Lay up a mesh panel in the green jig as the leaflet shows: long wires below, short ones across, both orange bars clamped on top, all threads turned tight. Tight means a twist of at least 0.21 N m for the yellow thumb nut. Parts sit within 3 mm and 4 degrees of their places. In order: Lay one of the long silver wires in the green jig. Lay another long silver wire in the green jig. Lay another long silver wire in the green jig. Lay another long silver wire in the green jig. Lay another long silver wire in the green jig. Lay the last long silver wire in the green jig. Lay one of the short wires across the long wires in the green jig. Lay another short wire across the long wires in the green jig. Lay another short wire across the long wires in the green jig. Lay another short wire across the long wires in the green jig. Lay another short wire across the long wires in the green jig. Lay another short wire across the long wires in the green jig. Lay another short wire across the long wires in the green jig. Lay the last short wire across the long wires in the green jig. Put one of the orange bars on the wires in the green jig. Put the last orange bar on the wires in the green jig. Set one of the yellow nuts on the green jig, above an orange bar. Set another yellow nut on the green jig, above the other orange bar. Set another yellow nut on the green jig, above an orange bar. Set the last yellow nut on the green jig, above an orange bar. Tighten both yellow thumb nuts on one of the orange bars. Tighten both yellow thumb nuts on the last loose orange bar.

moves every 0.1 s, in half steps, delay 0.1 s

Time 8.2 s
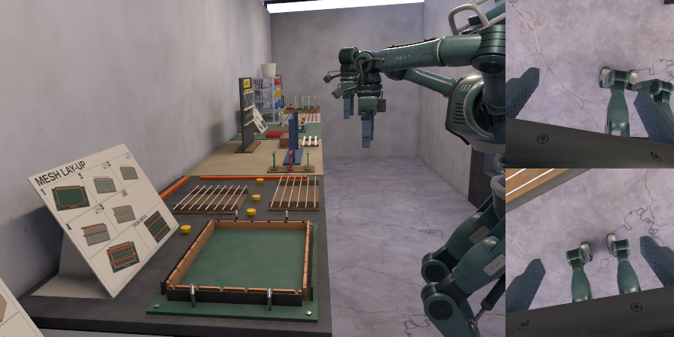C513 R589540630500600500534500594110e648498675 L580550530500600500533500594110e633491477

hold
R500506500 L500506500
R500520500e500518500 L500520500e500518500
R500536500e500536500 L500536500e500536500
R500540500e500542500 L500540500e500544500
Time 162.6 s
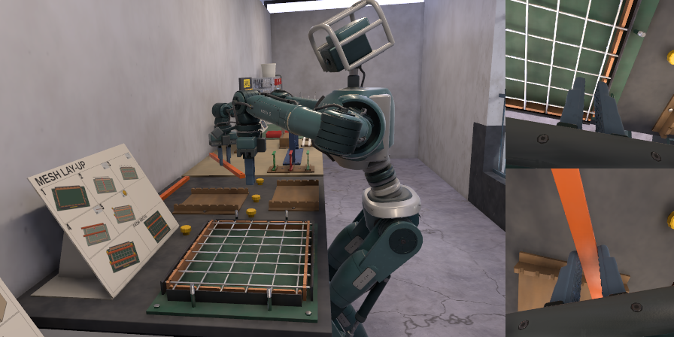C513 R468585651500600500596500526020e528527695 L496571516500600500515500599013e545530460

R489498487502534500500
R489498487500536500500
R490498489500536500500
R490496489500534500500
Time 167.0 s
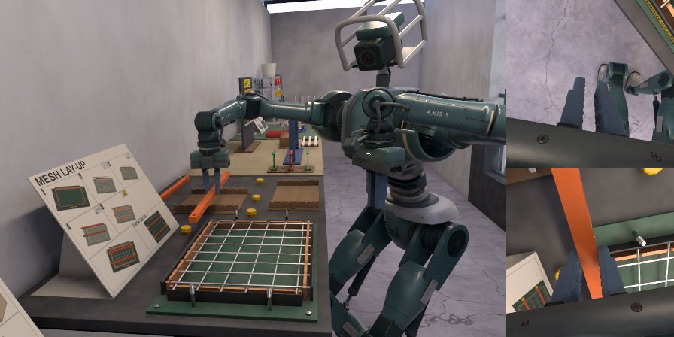C513 R468585536500600500600500493020e494525607 L571571452500600500455500589013e643530434

B499518563
B499515555
B500511542
B501507527
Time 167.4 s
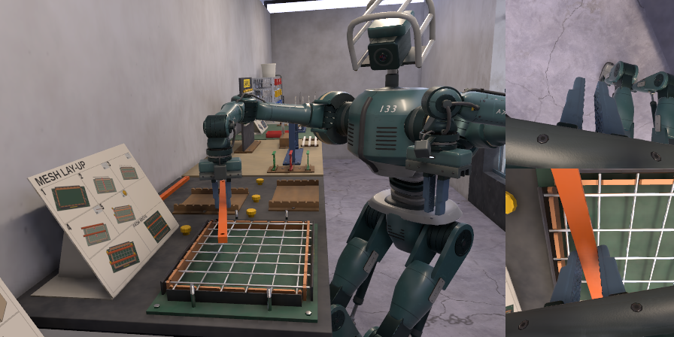C513 R479585508500600500600500509020e492525581 L594571442500600500441500581013e667530436

hold
hold
hold
hold
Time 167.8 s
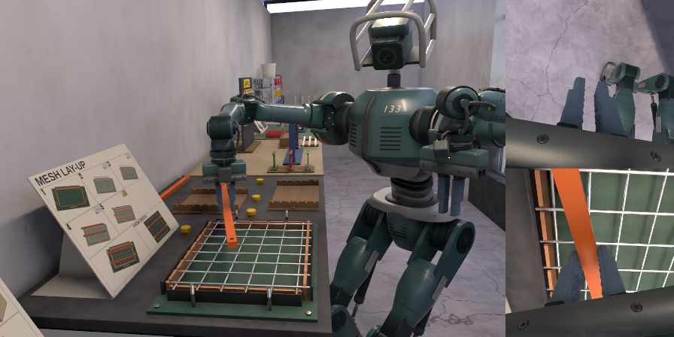C513 R480585505500600500599500511020e492525579 L596571441500600500440500580013e670530436

hold
R497504477500508500500
R491514451500516500500
R489524425500526500500
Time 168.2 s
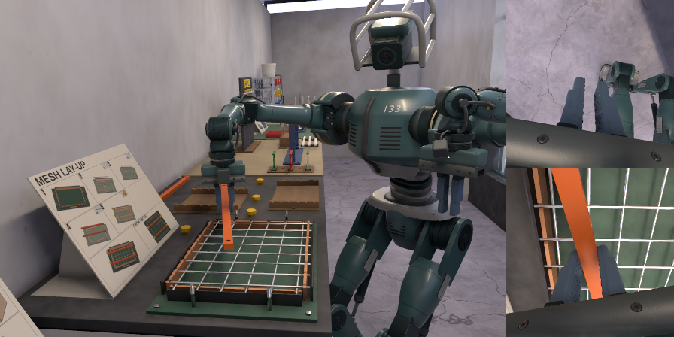C513 R479586500501600500600499505020e493527573 L596571441500600500440500580013e670530436

R486526412500530502500
R488522421500526502500
R491516442500518502500
R495506470500510502500
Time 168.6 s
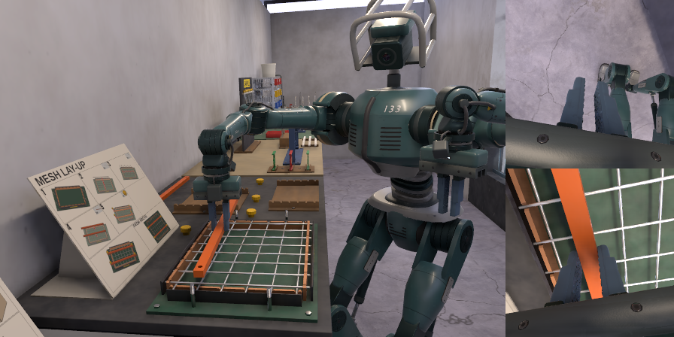C513 R476592484501600500599500486020e501532554 L596571441500600500440500580013e670530436

R498500491
hold
hold
hold
hold
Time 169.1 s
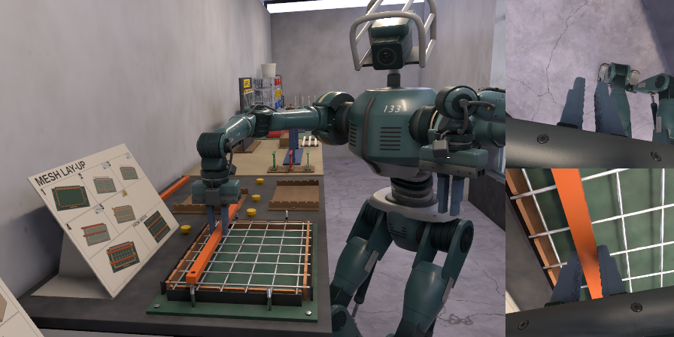C513 R476592483500600500599500485020e502532553 L596571441500600500440500580013e670530436

R500496502
R498496501
hold
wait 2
R501504496498500500500
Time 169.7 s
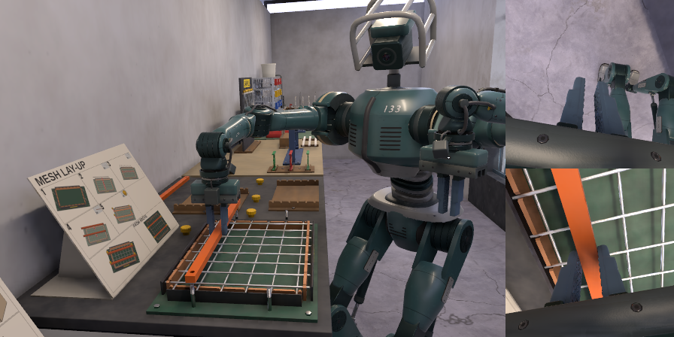C513 R476592483500600500599500485020e502532553 L596571441500600500440500580013e670530436

R500512492
R499514494
R499512498
R500510500
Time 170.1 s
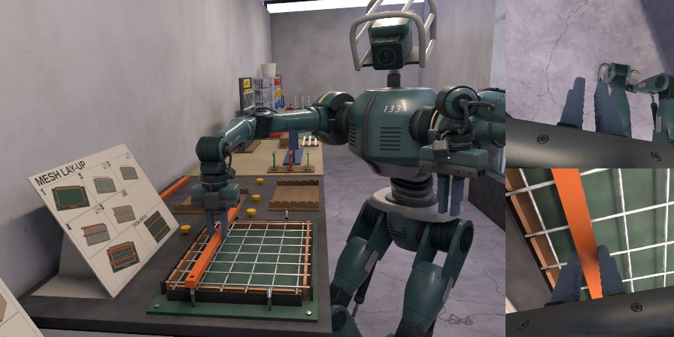C513 R476595481500600499599500484020e503534552 L596571441500600500440500580013e670530436

R501508502
hold
R500498500
hold
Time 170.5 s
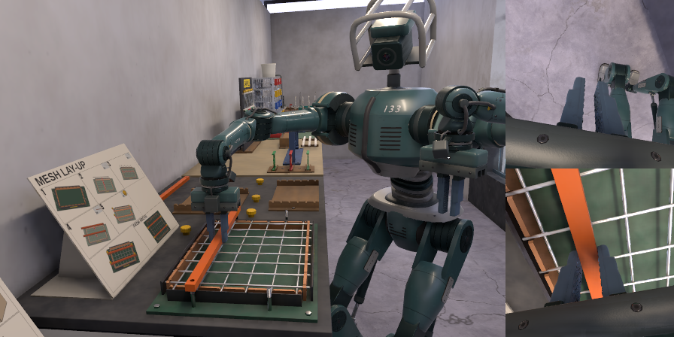C513 R476596482500600499599500484020e503535552 L596571441500600500440500580013e670530436

hold
R500506500
R500514500
R500516500
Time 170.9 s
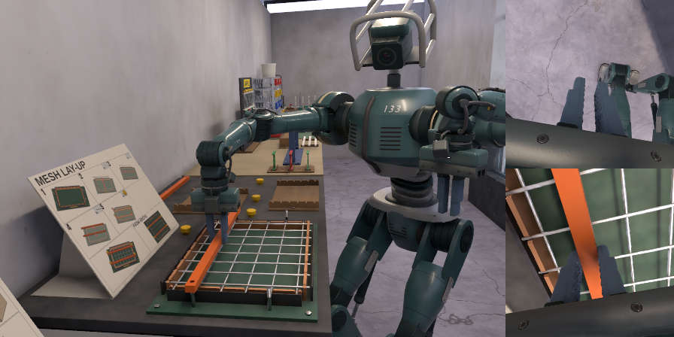C513 R476598482500600499599500484020e503536551 L596571441500600500440500580013e670530436

R500514500
hold
R500502500500500500514
hold
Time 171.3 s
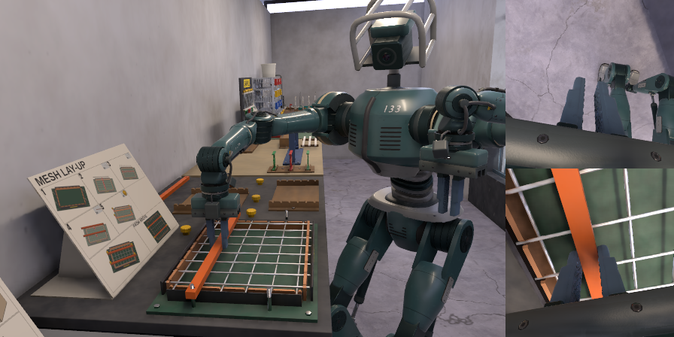C513 R475600481500600499599500484025e503537551 L596571441500600500440500580013e670530436

hold
hold
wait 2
R500478502
R499454506500500500518
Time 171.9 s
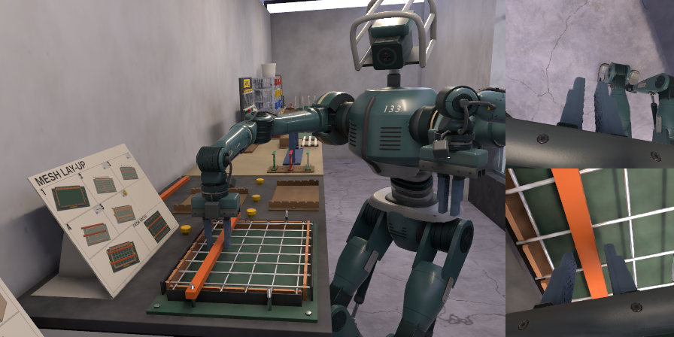C513 R476600482500600499599500484034e503536551 L596571441500600500440500580013e670530436

R489444530500500502500
R478452560501500502500
R465472586501500504500
R463492596501500504500
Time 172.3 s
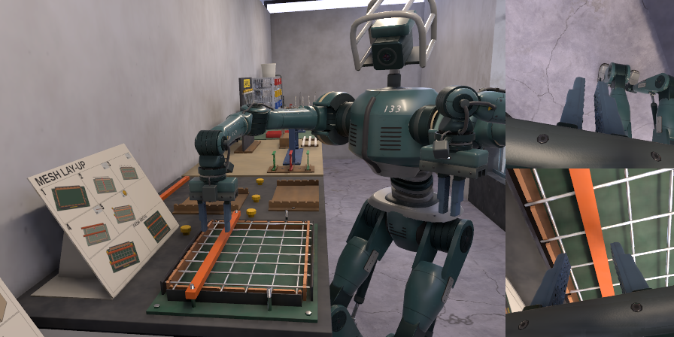C513 R472589490498600500599502484052e496529564 L596571441500600500440500580013e670530436

R462502600501500504500
R462502602501500504500
R462502602501500504500
R462502602503500505500e490488588
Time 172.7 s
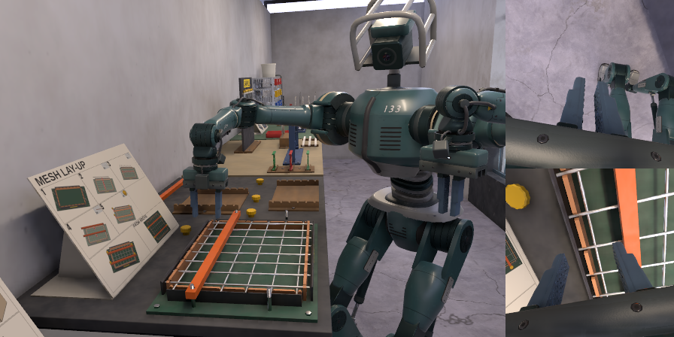C513 R465589509495600500599505484052e491528581 L596571441500600500440500580013e670530436

R462504602503500505500
R462502600501500504500
R462504600501500504500
R460502601501502504500
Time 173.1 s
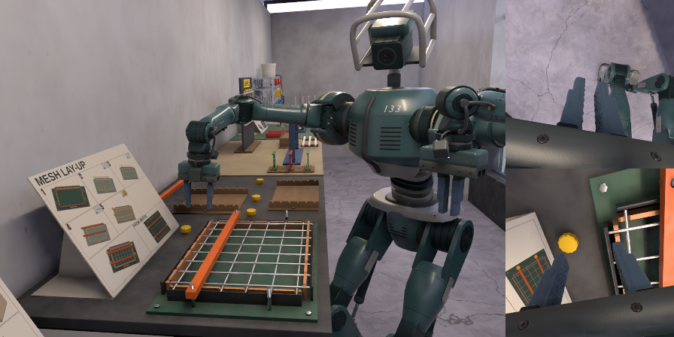C513 R457590531491600501598509485052e489527600 L596571441500600500440500580013e670530436

R462502600501500504500
R462502602503500505500
R462502600503500505500
R460502600501500504500
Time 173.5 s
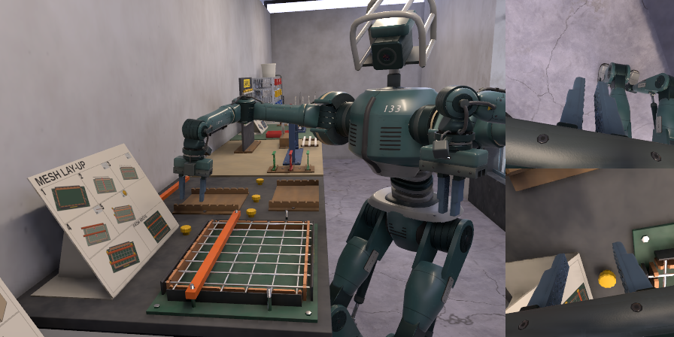C513 R447590556487599502598514484052e493529621 L596571441500600500440500580013e670530436

R460502601501500504500
R460502601501500504500
R462502600501500504500e523504549
R462504600503502507500
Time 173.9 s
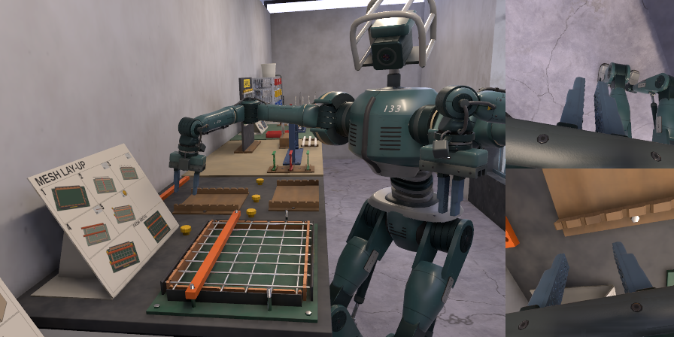C513 R438591578483599502597517485052e498531634 L596571441500600500440500580013e670530436

R462502602503502507500
R462502600501500504500
R460502601501500504500
R460502600501500506500
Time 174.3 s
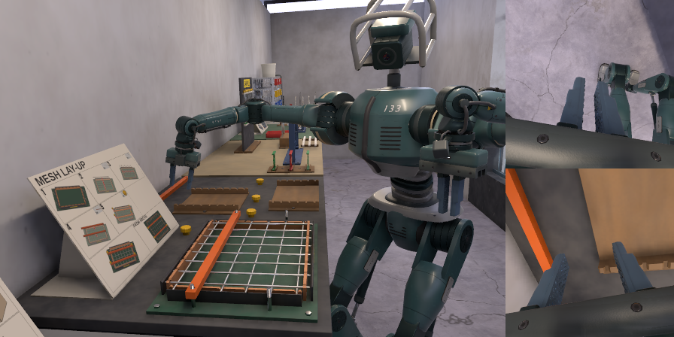C513 R430591600480598503597521484052e503533642 L596571441500600500440500580013e670530436

R460502601503500507500
R462502602503500507500
R463502598
R464502594501500504500
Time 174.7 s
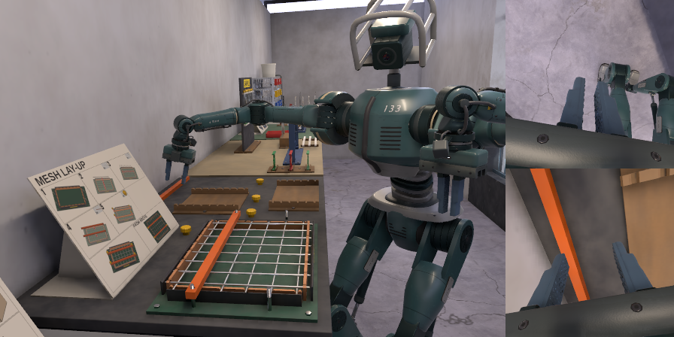C513 R422592622475597504596525485052e506535646 L596571441500600500440500580013e670530436

R470502575501500504500
R479502553501500504500
R490500524
R496500507
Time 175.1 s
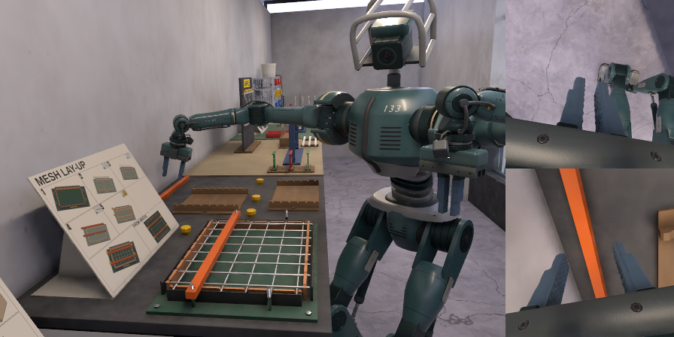C513 R416592636473596504595527485052e505535645 L596571441500600500440500580013e670530436

hold
hold
hold
hold
hold
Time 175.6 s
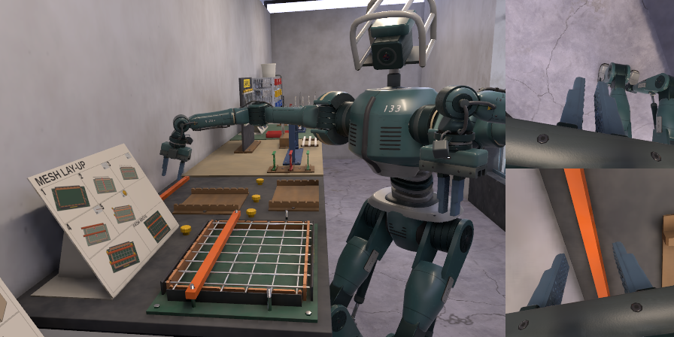C513 R416592637473596504595528485052e505535645 L596571441500600500440500580013e670530436

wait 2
R494522501500500500481
R487544501
R485554503
R485550503e481506475 Le500502500
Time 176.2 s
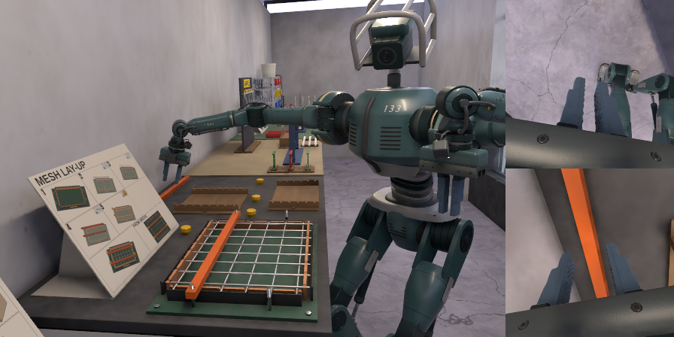C513 R414600637473596504595527485033e503537642 L596571441500600500440500580013e670530436

R487544503
R489536502
R496524501
hold
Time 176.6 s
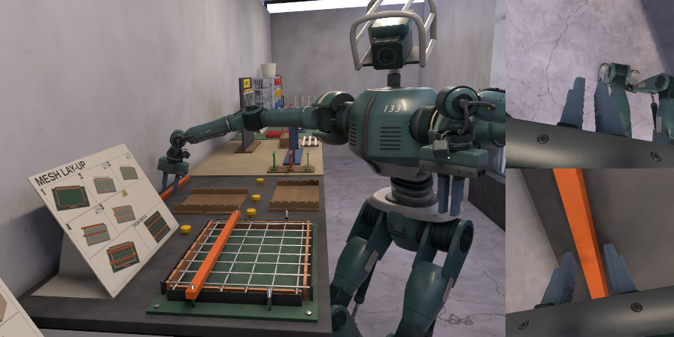C513 R412608638473596504595528485033e500539638 L596571441500600500440500580013e670530436

hold
hold
R500500500500502500467
hold
hold
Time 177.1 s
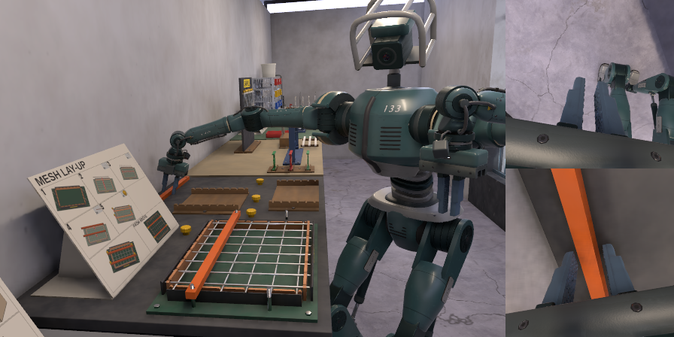C513 R412608638472596504595528484022e500539638 L596571441500600500440500580013e670530436

R500500500
hold
hold
R500476500
R500446498
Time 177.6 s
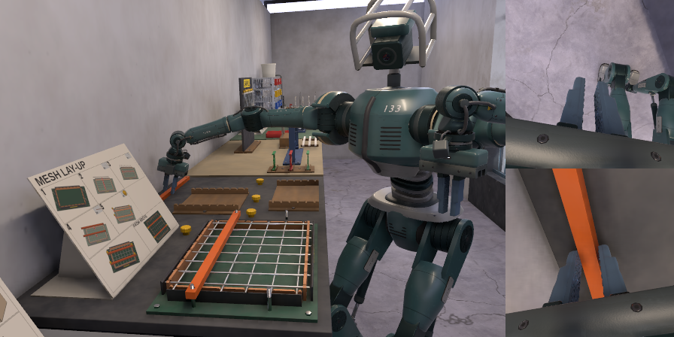C513 R412607638473596504595527484021e500538638 L596571441500600500440500580013e670530436

R502414492
R510398484500498500500
R528420457502486499500
R545454430505476495500
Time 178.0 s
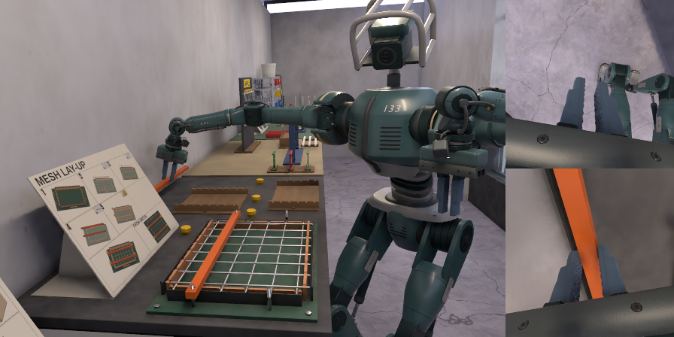C513 R413590635473596504595527486021e503533643 L596571441500600500440500580013e670530436

R556480412506472493500
R561492407506472493500
R564498404505476495500
R562498402503478495500
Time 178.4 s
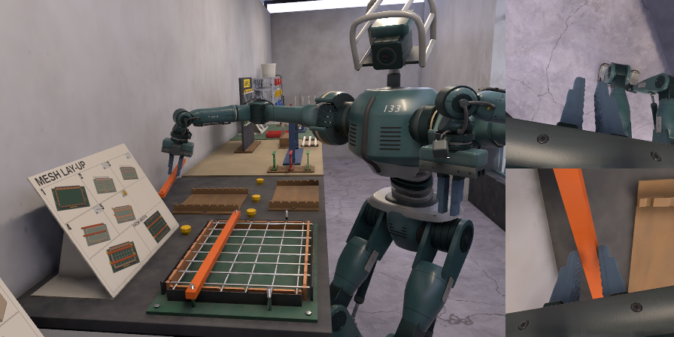C513 R425586617476597504597524507021e506534646 L596571441500600500440500580013e670530436

R562500402502480492500
R564500402502484492500e491488486
R564498402501486494500e486482480
R562496404499488494500e485488478
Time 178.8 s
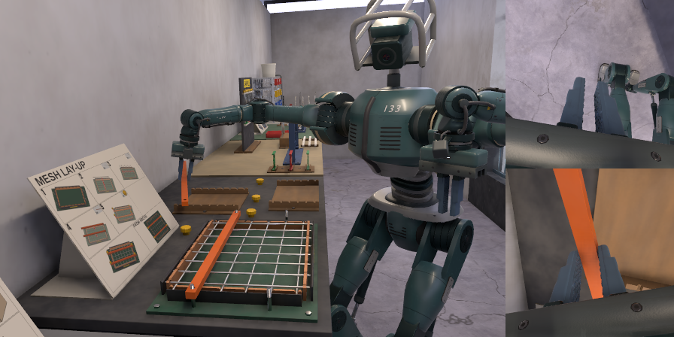C513 R439586596480598504596519520021e505532644 L596571441500600500440500580013e670531436

R562498402499492494500e479488468
R562498402499494494500
R562496402499496496500
R564498404499498496500
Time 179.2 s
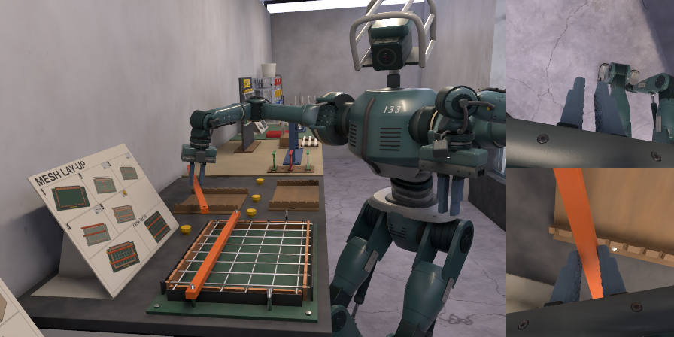C513 R452586575483599503596515525021e500529636 L596571441500600500440500580013e670531436

R561498405499500496500
R559498405499502494500
R560498403497504493500e475482432
R560498403497506495500e478478427
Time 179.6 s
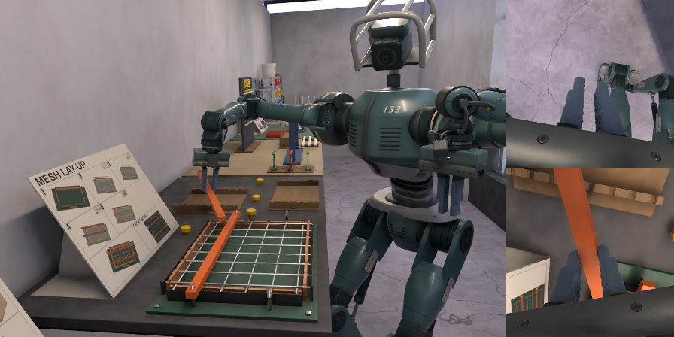C513 R465586554487599503596512524021e494526622 L596571441500600500440500580013e670531436

R559496405499506498500
R561498405499508496500
R560500403497510495500
R559500405497510495500
